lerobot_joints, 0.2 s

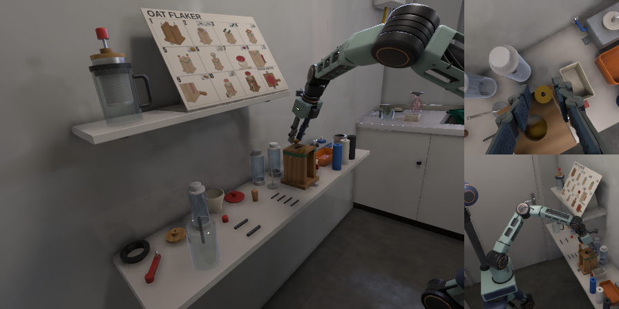R joints -41 55 -72 90 67 52 148, 684 -58 189, 43 -12 -89, -24 -97 1, 36. Torso joints 356. Base. Camera 136 790 480, 71 -62 -33, -68 -73 -11
{"j1.pos": -40.6, "j2.pos": 55.0, "j3.pos": -72.3, "j4.pos": 90.4, "j5.pos": 67.4, "j6.pos": 51.5, "j7.pos": 148.0, "grip.pos": 26, "t1.pos": 355.7, "forward.pos": 0.0, "left.pos": 0.0, "turn_left.pos": 0.0}

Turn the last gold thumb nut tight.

{"j1.pos": -36.8, "j2.pos": 56.2, "j3.pos": -71.4, "j4.pos": 84.3, "j5.pos": 63.6, "j6.pos": 58.5, "j7.pos": 149.5, "grip.pos": 26, "t1.pos": 355.7, "forward.pos": 0.1, "left.pos": 0.2, "turn_left.pos": 0.0}
